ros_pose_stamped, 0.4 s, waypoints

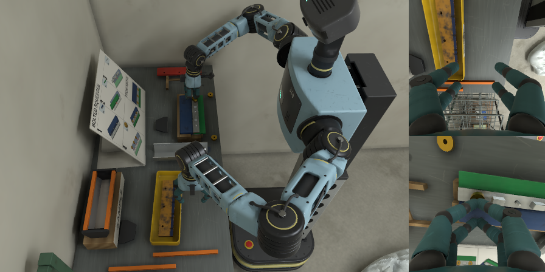R 422 -321 77, 9 0 -100, -16 99 -1, 0, tips 18 -4 130, 19 5 130, -19 5 131, -19 -5 131. L 422 217 175, 0 0 -100, -100 -1 0, 54, tips 19 35 131, 19 -35 131, -19 -35 130, -19 34 131. Base. Camera 412 704 1125, -3 -61 -80, -100 4 1
right_pose: {position: {x: 0.4217, y: -0.3211, z: 0.0769}, orientation: {x: -0.079, y: 0.996, z: -0.003, w: 0.046}}
right_gripper: {position: 0.0000}
right_thumb: {thumb_x: 0.0181, thumb_y: -0.0043, thumb_z: 0.1302}
right_index: {index_x: 0.0186, index_y: 0.0055, index_z: 0.1301}
right_middle: {middle_x: -0.0186, middle_y: 0.0053, middle_z: 0.1305}
right_ring: {ring_x: -0.0186, ring_y: -0.0049, ring_z: 0.1307}
left_pose: {position: {x: 0.4223, y: 0.2170, z: 0.1754}, orientation: {x: -0.709, y: 0.705, z: -0.001, w: 0.001}}
left_gripper: {position: 0.0541}
left_thumb: {thumb_x: 0.0189, thumb_y: 0.0353, thumb_z: 0.1312}
left_index: {index_x: 0.0186, index_y: -0.0350, index_z: 0.1307}
left_middle: {middle_x: -0.0186, middle_y: -0.0345, middle_z: 0.1305}
left_ring: {ring_x: -0.0186, ring_y: 0.0345, ring_z: 0.1308}
base: {forward: 0.0000, left: 0.0000, turn_left: 0.000}

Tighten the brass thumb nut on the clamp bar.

right_pose: {position: {x: 0.4200, y: -0.3335, z: 0.0705}, orientation: {x: 0.327, y: 0.943, z: -0.021, w: 0.050}}
right_thumb: {thumb_x: 0.0182, thumb_y: 0.0120, thumb_z: 0.1213}
right_index: {index_x: 0.0186, index_y: -0.0192, index_z: 0.1154}
right_middle: {middle_x: -0.0186, middle_y: -0.0187, middle_z: 0.1155}
right_ring: {ring_x: -0.0186, ring_y: 0.0185, ring_z: 0.1163}
left_pose: {position: {x: 0.4238, y: 0.2167, z: 0.1748}, orientation: {x: -0.709, y: 0.705, z: -0.001, w: 0.001}}
left_thumb: {thumb_x: 0.0189, thumb_y: 0.0348, thumb_z: 0.1308}
left_index: {index_x: 0.0186, index_y: -0.0345, index_z: 0.1315}
left_middle: {middle_x: -0.0186, middle_y: -0.0343, middle_z: 0.1305}
left_ring: {ring_x: -0.0186, ring_y: 0.0340, ring_z: 0.1307}
base: {forward: 0.0000, left: -0.0001, turn_left: 0.000}
